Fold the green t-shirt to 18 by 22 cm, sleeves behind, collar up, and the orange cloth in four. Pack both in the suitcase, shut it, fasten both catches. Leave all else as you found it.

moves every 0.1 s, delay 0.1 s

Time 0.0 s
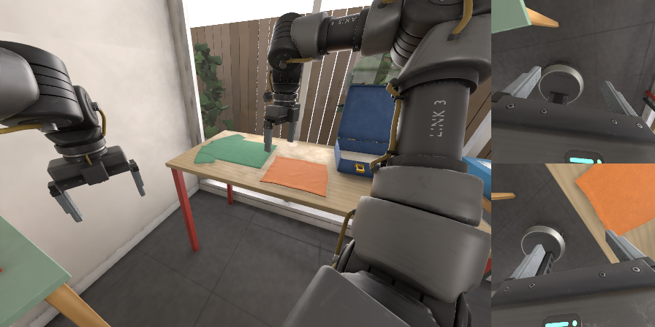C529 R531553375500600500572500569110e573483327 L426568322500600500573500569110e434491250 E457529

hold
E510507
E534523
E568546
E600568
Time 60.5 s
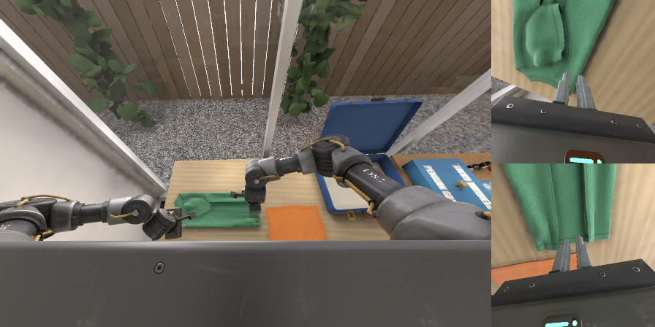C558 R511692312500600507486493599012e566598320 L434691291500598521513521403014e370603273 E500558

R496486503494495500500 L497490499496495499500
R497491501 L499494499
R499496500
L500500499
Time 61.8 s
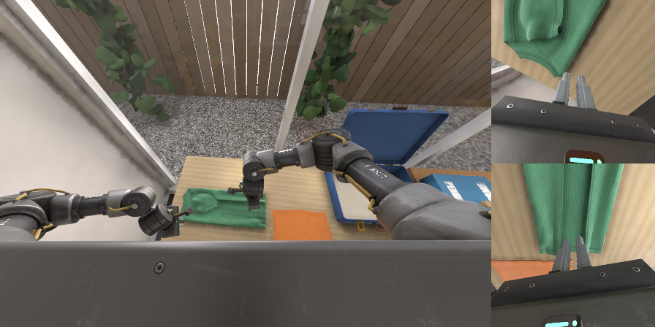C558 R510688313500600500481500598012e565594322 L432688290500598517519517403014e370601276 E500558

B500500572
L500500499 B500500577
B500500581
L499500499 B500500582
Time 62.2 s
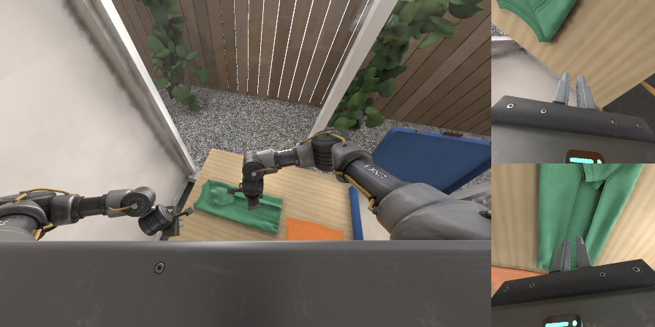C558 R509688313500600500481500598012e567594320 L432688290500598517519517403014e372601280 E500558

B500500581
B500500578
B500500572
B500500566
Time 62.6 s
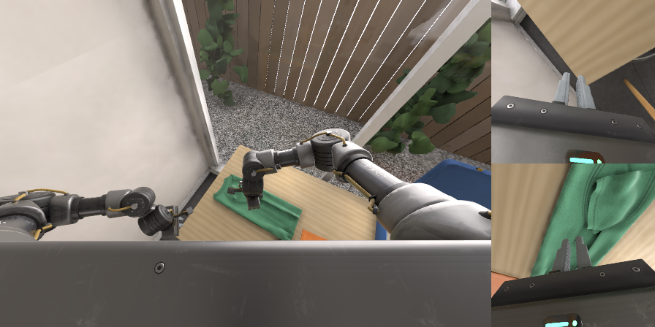C558 R510688313500600500481500598012e568594320 L432688290500598517519517403014e372601279 E500558

B500500557
B500500547
B500500536
L501499501 B500500524
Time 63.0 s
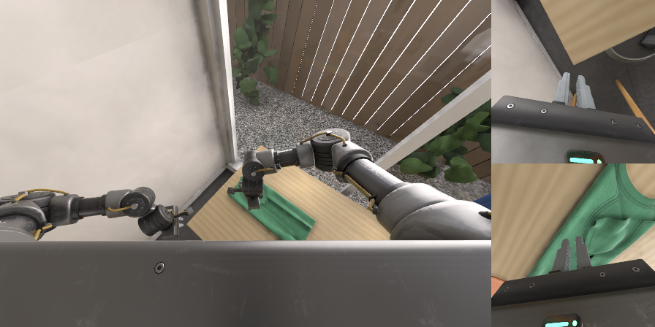C558 R510688313500600500481500598012e566594321 L432688290500598517519517403014e371601278 E500558

L502499501 B500500511
R502500500
hold
hold
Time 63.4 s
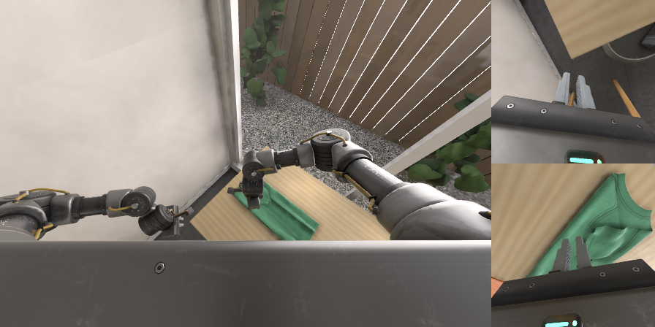C558 R510688313500600500481500598012e565594322 L433688290500598517519517403014e370601276 E500558

hold
hold
R500500501500499500530
R501501504
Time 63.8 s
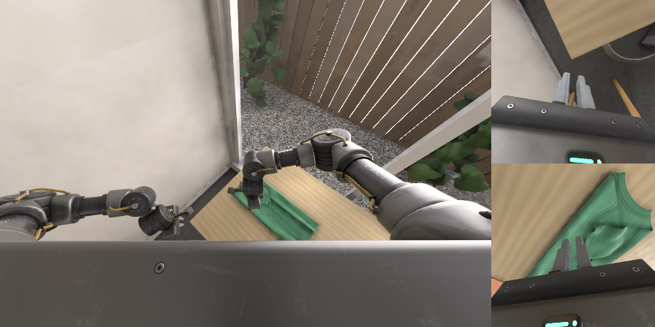C558 R510688313500600500481500598012e565594322 L433688290500598517519517403014e370601276 E500558

R502501508500497500500
R502502511500496501500
R502502514500494501500
R503503517499493501500
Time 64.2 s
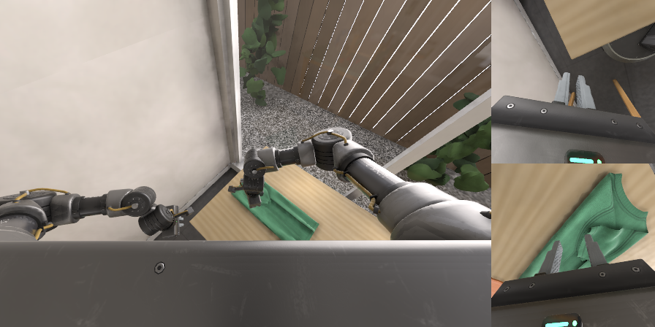C558 R510688316499600500477500597042e565594322 L432688290500598517519517403014e370601276 E500558

R503503520499491501500
R504504522499490501500
R504504524500489501500
R504504526500489501500
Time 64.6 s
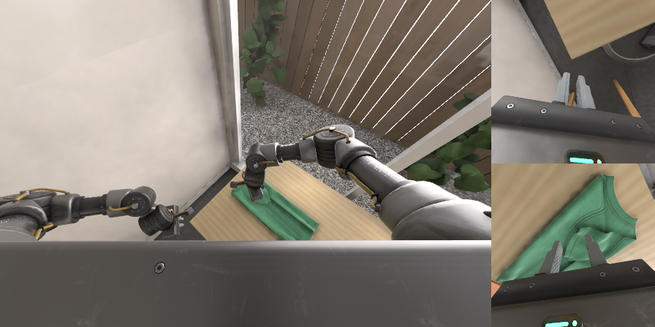C558 R511690324498600499465501594042e566592323 L433688290500598517519517403014e370601276 E500558

R504504527499489502500
R504504527499489502500
R505505528499488502500
R504504528500488501500
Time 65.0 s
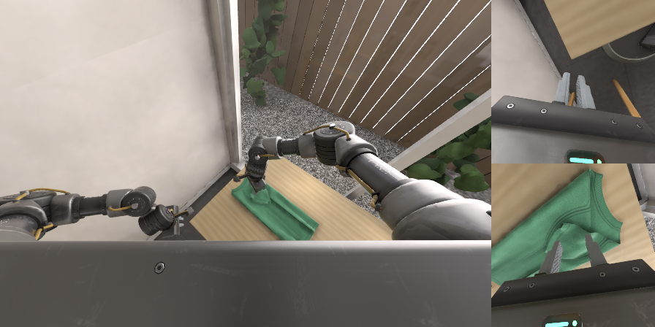C558 R513692334496600497452501588042e566590324 L433688290500598517519517403014e370601276 E500558

R505504528500488501500
R504504527500489501500
R504504525499489502500
R503504523499490502500
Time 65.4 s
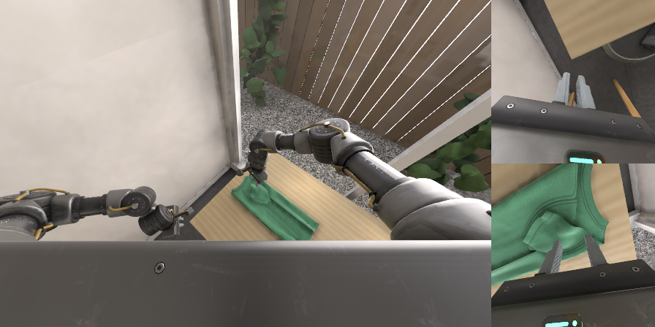C558 R515694346495600495437501578042e561588325 L433688290500598517519517403014e370601276 E500558

R503503522500491501500
R503503520500492501500
R503503516500493501500
R503503513500494501500
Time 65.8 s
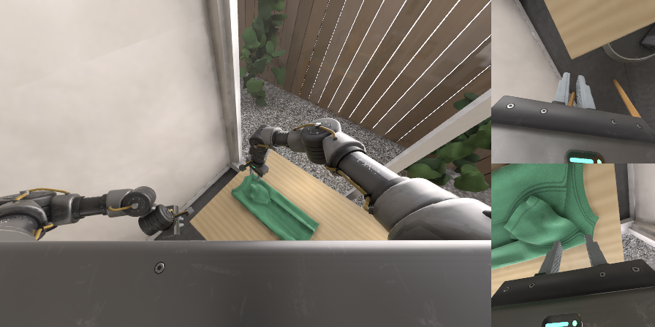C558 R515695353494600494430500571042e557588324 L432688290500598517519517403014e370601276 E500558

R502502509500496500500
R501501506500497500500
R500500503
hold
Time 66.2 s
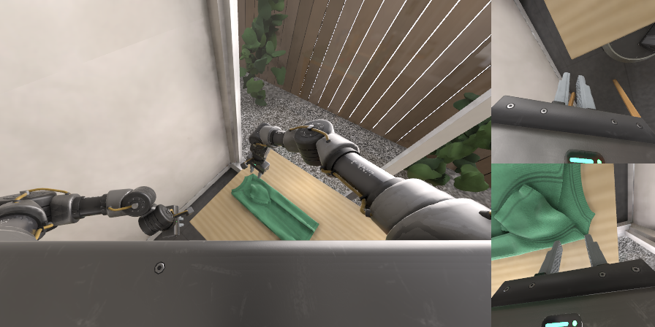C558 R516695356494600493426500567042e552589323 L433688290500598517519517403014e370601276 E500558

hold
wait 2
L503500503501500500500
L511500512503500499500
L523501524506500497500e514512504
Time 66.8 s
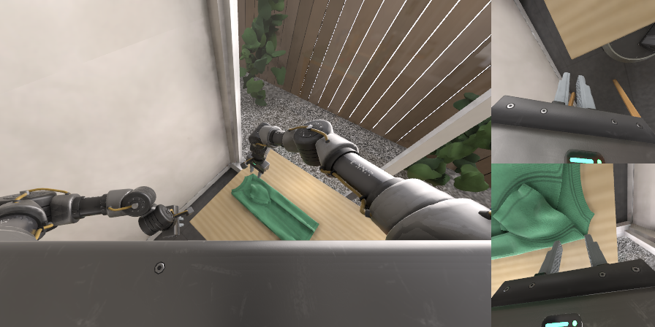C558 R516695356494600493426500567042e552589323 L433688291500598518519517403014e370601276 E500558

L535500537508500496500e520521504
L546498548511499495500e528528504
L556494557513497494500e537532505
L561491560513494494500e544536504
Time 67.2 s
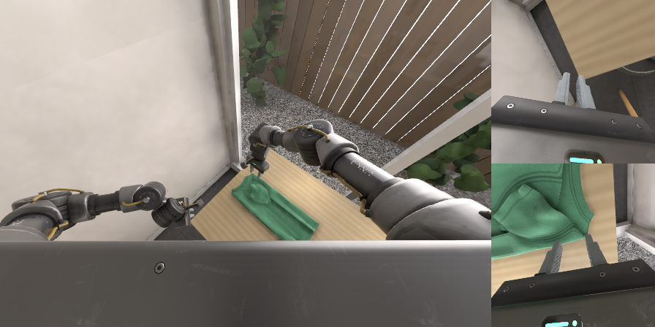C558 R516695356494600494426500567042e552588323 L445688304504596527520526405014e378608278 E500558

L562487562512491493500e551538500
L560485561510488493500e557539496
L553485555507486494500e561538491
L544488546503483494500e564535487
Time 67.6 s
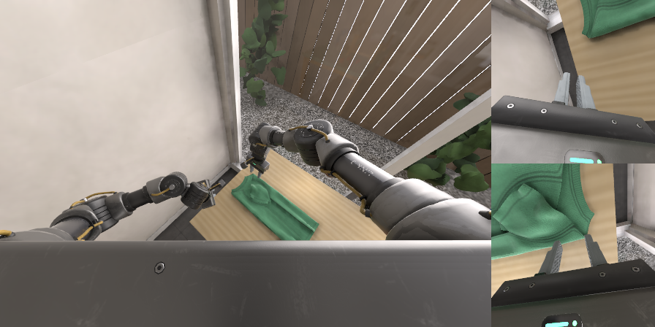C558 R516695356494600493426500567042e552589323 L467684327509590542532537413014e396622279 E500558

L535494535498482495500e565531483
L526502523493481495500e564525481
L520510509488482495500e561519479
L516516497485484495500e556514479
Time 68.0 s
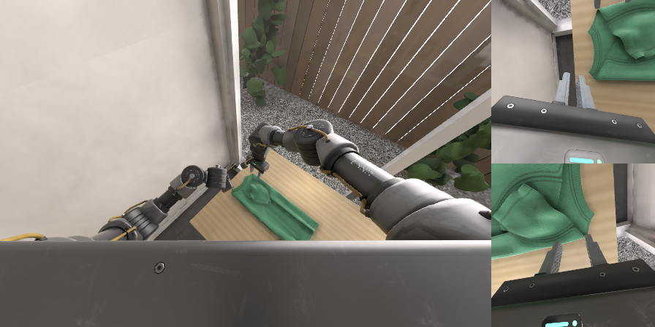C558 R516695356494600493426500567042e552589323 L481682341505591541554532422014e422635273 E500558

L514520487483486496500e552511478
L512522480483488496500
L511520477485491496500
L510516479487493497500
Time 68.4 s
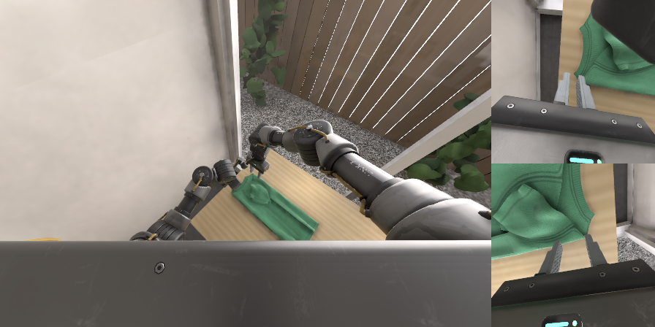C558 R516695356494600493426500567042e552589323 L487689338505597522569512429014e443639265 E500558

L508511484491496498500
R500500500 L504507490495498499500
hold
hold
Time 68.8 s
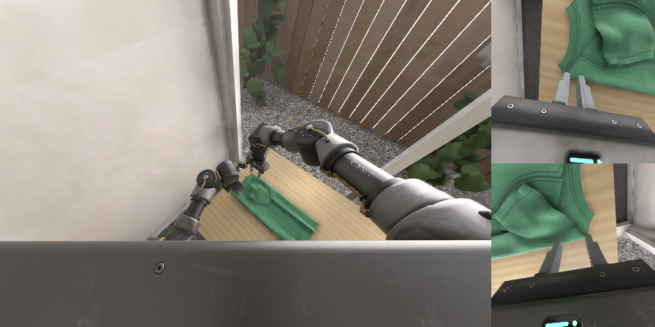C558 R516695356494600493426500567042e552589323 L490694332508599509574500433014e450640262 E500558

hold
hold
Re501505498
Re502511495
Re502514494
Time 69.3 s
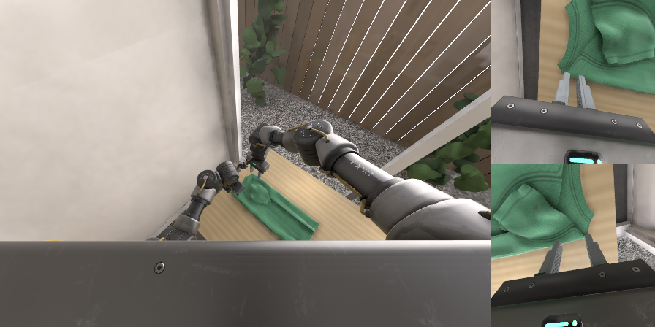C558 R516695356494600494426500567042e552589323 L490694332508599509574500433014e450640262 E500558

Re501513493
Re500512493
Re500511493
Re501511494 L500500500
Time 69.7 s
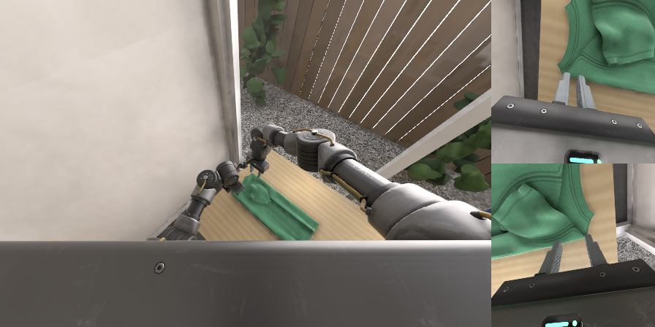C558 R516695356494600493426500567042e553594321 L490694332508599509574500433014e450640262 E500558

hold
Re502510494
R500500500e503511493
Re504513492
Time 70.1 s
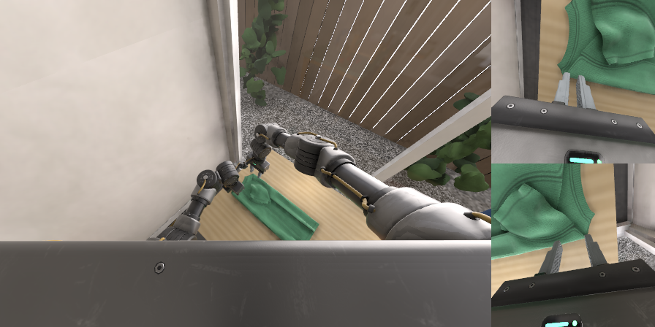C558 R516695356494600494426500567042e553597319 L490694332508599509574500433014e451640262 E500558

Re505512493
Re505513492
Re505514491
R499500500e505515490
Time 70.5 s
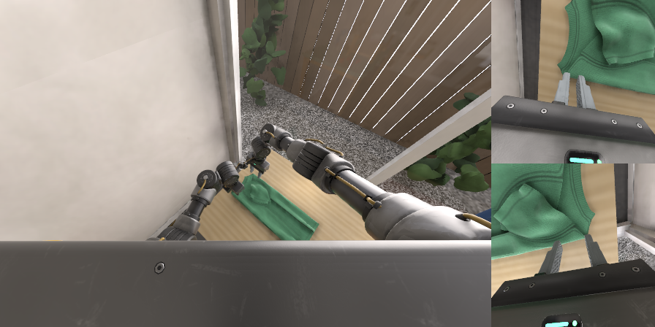C558 R516695356494600493426500567042e555602316 L490694332508599509574501433014e450640262 E500558

Re504516489
Re503517487
Re502518485
Re500519484
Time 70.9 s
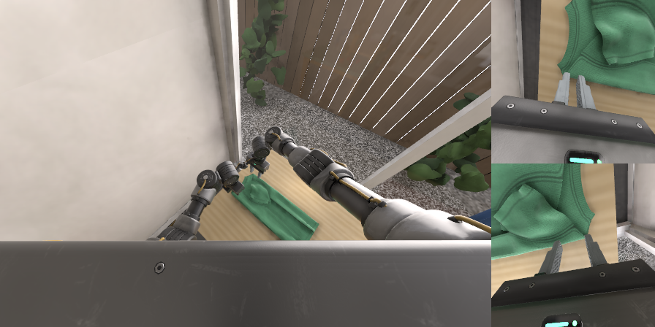C558 R516695356494600493426500567042e556608312 L490694332508599509574500433014e450640262 E500558

Re499519483
Re497519481
Re495519480
R499501499e495515483 L500501500500500500526
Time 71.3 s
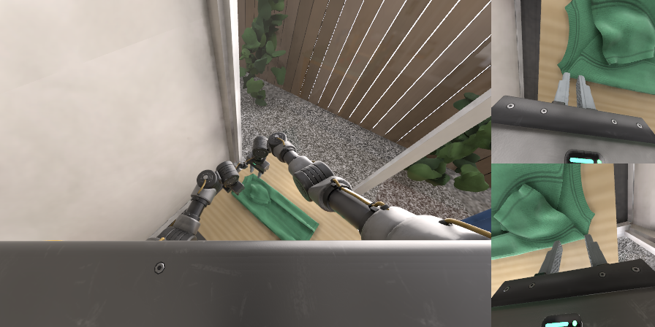C558 R516695356494600494426500567042e556615305 L490694332508599509574500433014e450640262 E500558

R500503499500500499500e497508491 L500503500499500500500
R500506499 L500506500
R499510500500500499500 L500511501498500499500
R499513501500500499500 L499515501
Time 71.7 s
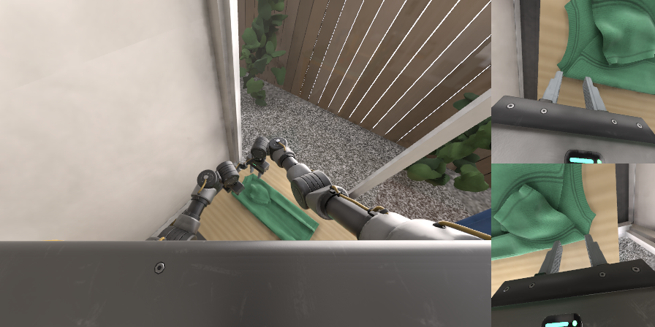C558 R516696356495600493426501567042e555619302 L490695332508599508574500433040e450639263 E500558

R499515501500500498500 L499517500498500500500
R498516500 L499517500498500500500
R498515499500500499500 L499516501498500500500
R499512500500500499500 L499514501
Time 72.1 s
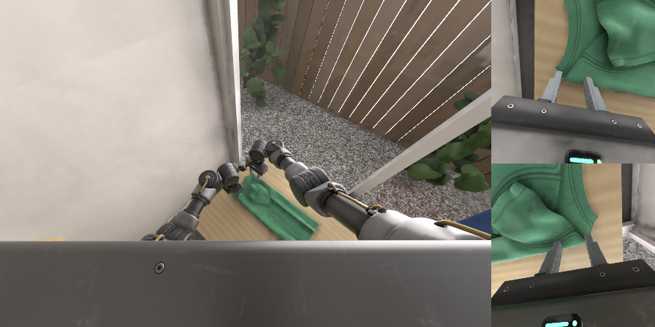C558 R515702356497600493426502567042e553616303 L490701332508599506574498433040e448639265 E500558

R500509500 L500510500499500500500
R501507500500500499500 L500507500
R500506500 L500506500
R500505500 L500506500
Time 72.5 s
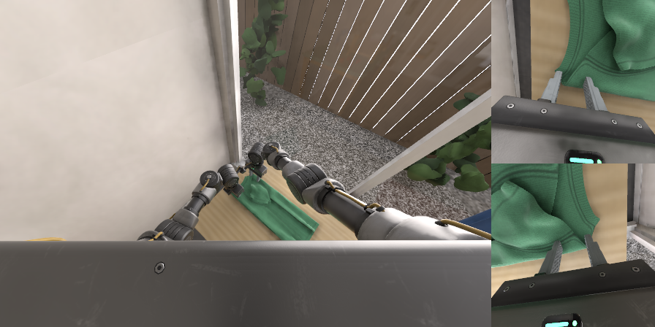C558 R515706356498600492426503567042e551614305 L490706332508600504574497433040e447638267 E500558

R500505500 L500505500
R500504500 L500504500
R500503500
hold
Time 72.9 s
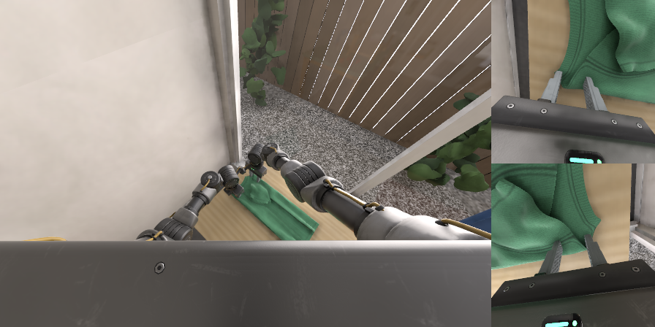C558 R515708356498600493426503567042e549613306 L490708332508600504574497433040e446638268 E500558

hold
R502502498500500500488 L502501498500500500490
R504501496 L504501497
hold
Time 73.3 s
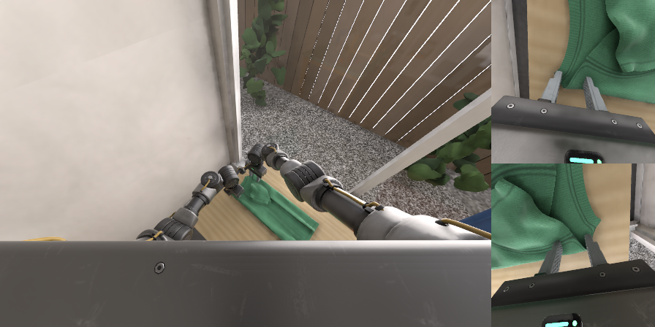C558 R515708356498600493426503567042e549613306 L490708332508600504574497433039e446638268 E500558

L502500498
hold
hold
hold
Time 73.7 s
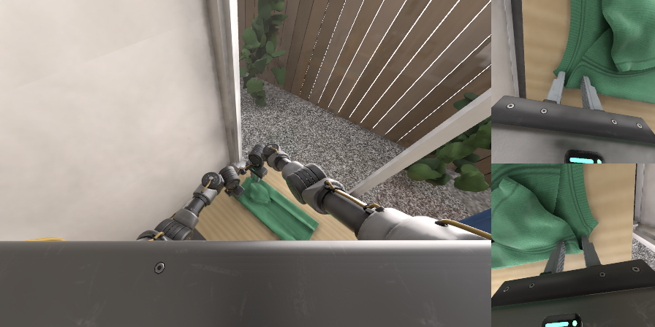C558 R516708355498600493426503567030e550615305 L491708331508600504574497433029e446638267 E500558

hold
R501502499
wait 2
R502502497500500500490 L502500499500500500490
R504502496 L503500497
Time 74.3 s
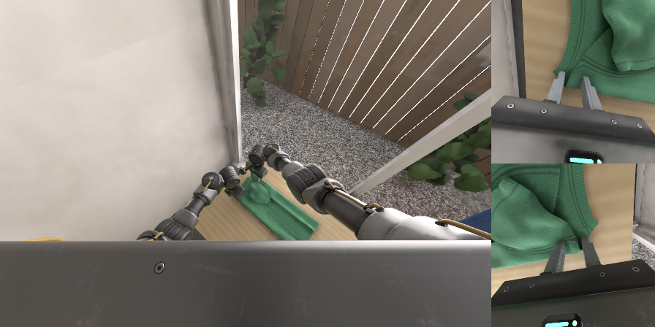C558 R516708355498600493426503567030e551615305 L491708331508600504574497433029e447638267 E500558

hold
L501501499
hold
hold
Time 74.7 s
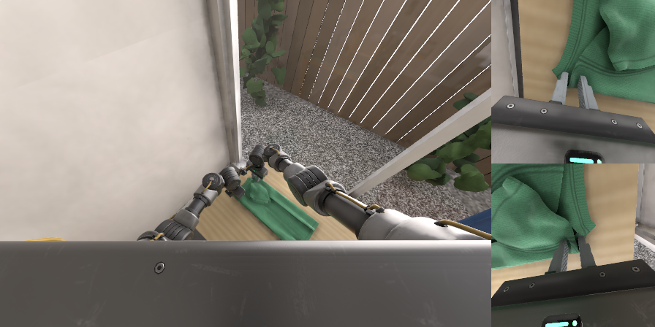C558 R517708355498600493426503567020e552616304 L492708330508600504574497433019e447639267 E500558

hold
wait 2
R503502497499500500490 L502500499500500500490
R504502496 L503500497
R505502496
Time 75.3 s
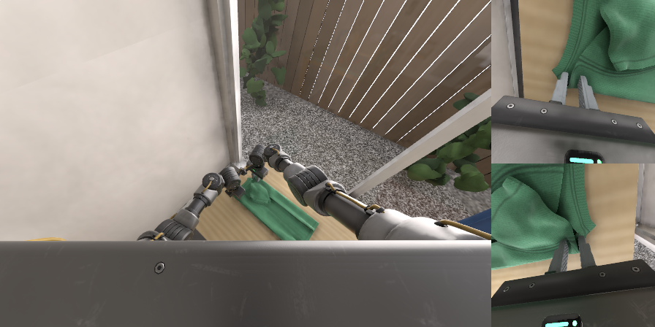C558 R517708355498600493425503567020e552616304 L492708330508600504574497433019e447638267 E500558

L502501499
hold
hold
hold
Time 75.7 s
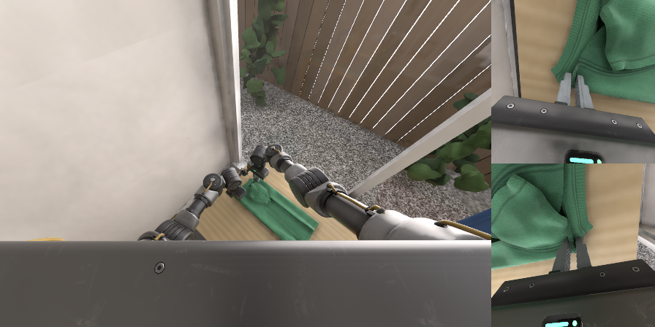C558 R518708354498600492425503567011e553617303 L493708330508600504574497433009e447639267 E500558

L500500500500500500505
hold
hold
L500501500500500500496
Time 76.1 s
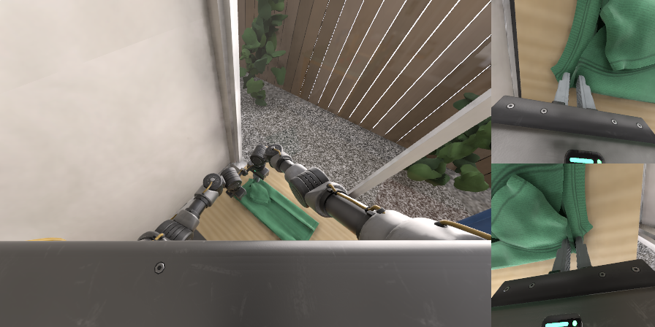C558 R518708354498600492425503567011e553617303 L493708330508600504574497433014e447639267 E500558

hold
hold
hold
R501502499500500500494 L501501500499500500495
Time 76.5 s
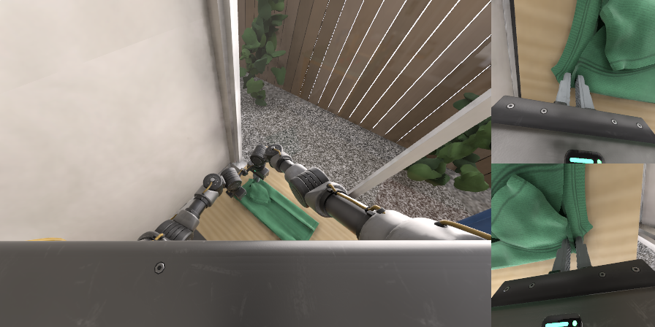C558 R518708354498600492425503567011e553617303 L493708330509600504574497433010e447639267 E500558

R502502498500500500494 L501501499499500500495
R502503498500501500495
hold
hold
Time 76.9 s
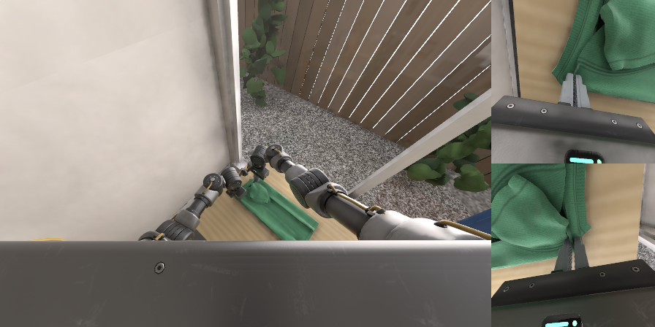C558 R518708354497600493426503567006e554618302 L493708329509600504574496433003e448639267 E500558

hold
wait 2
L500497501499500500540
L498494502498500500540
L496494506497500500539
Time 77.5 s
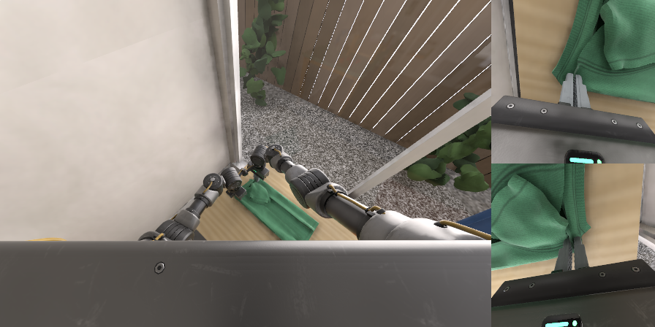C558 R518708354497600493426503567006e554618302 L493708329508600503574496433007e448639267 E500558

L493496508497500500500
L493499509
L494501507
L496503504
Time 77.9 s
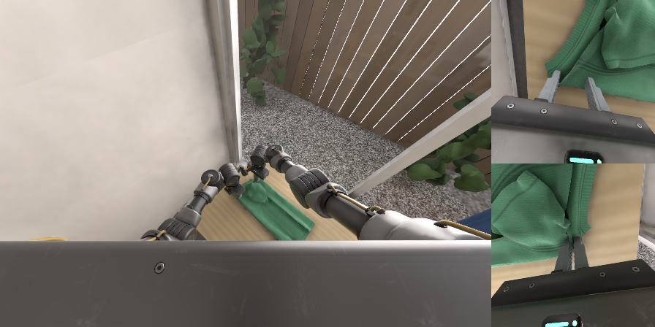C558 R518708354497600493426503567006e554618302 L491706332509600500574493433045e450638268 E500558

L498504501
L499505500
L500505500
hold
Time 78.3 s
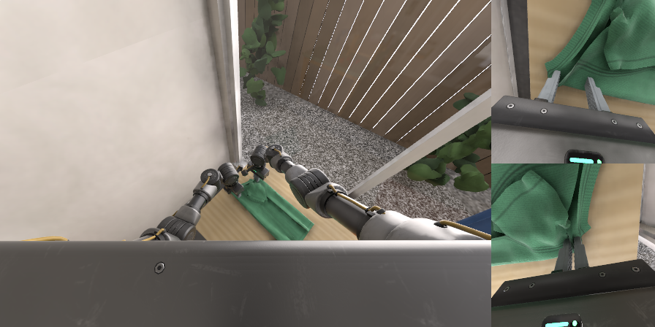C558 R518708354497600493426503567006e554618302 L490707333509600500574493433045e449637270 E500558

hold
L499501500
hold
hold
hold
L500502500
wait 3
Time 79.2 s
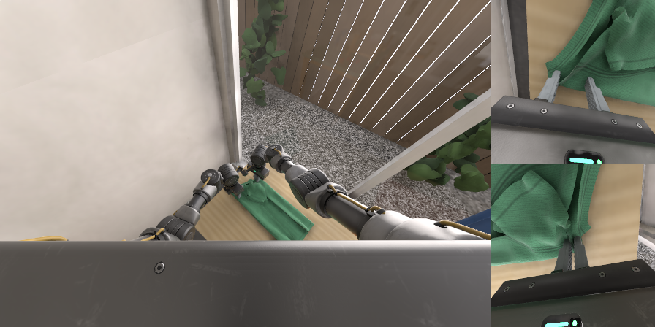C558 R518708354497600493426503567006e554618303 L490708333509600500574494433045e449637270 E500558

L502502498499500500490
L504502497499500500490
L504502497499500500490
L502502498499500500490
hold
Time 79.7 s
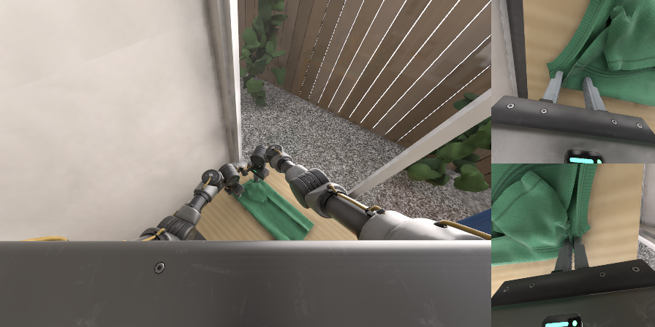C558 R518708354497600493426503567006e554618303 L491708332508600500574493433036e449637270 E500558

hold
hold
hold
L503501497499500499490
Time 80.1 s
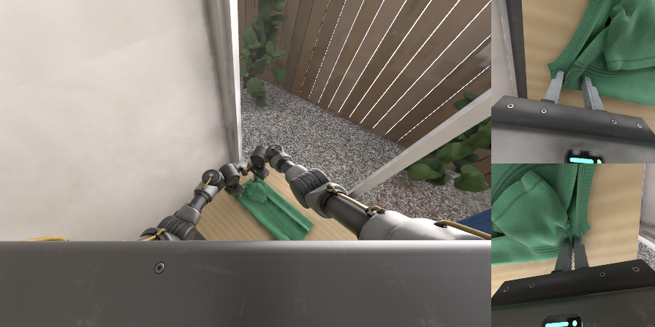C558 R518708354497600493426503567006e554618303 L491708332508600499574493433034e449637270 E500558

L505501496499500498490
L504501496499500499497
hold
hold
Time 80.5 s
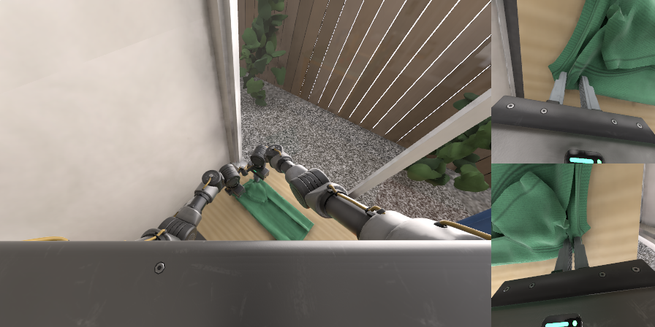C558 R518708354497600493426503567006e554618302 L492708331509600498574492433024e450637269 E500558

hold
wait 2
L503501498499500499490
L505501497499500498500
L504502497
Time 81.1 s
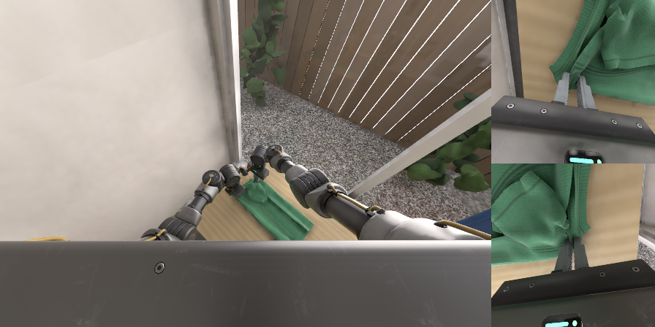C558 R518708354497600493426503567006e554618302 L492708331510599498574491433012e451638269 E500558

hold
hold
hold
L502501499499500500494
L503501498499500500494
